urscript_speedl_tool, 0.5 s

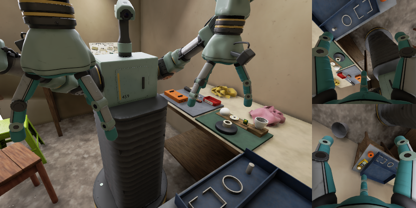R -141 155 233, 0 100 0, 83 0 55, 142, tips 0 -82 147, 71 41 147, -71 41 147. L 160 159 374, 0 100 0, -83 0 -55, 142, tips 0 82 147, 71 -41 147, -71 -41 147. Base. Camera 489, 1 46 89, 100 -3 0

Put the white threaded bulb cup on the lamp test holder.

speedl(in_tool([-0.001, 0.000, 0.000, 0.00, 0.00, 0.00]), a=5) # right
rq_move(0) # right
set_thumb([0.000, 0.000, 0.000]) # right
set_index([0.000, 0.000, 0.000]) # right
set_middle([0.000, 0.000, 0.000]) # right
speedl(in_tool([-0.003, -0.133, 0.040, 0.00, 0.00, -0.22]), a=5) # left
rq_move(47) # left
set_thumb([0.000, -0.031, 0.001]) # left
set_index([-0.032, 0.018, 0.001]) # left
set_middle([0.031, 0.018, 0.001]) # left
set_base([0.000, 0.000, 0.000])
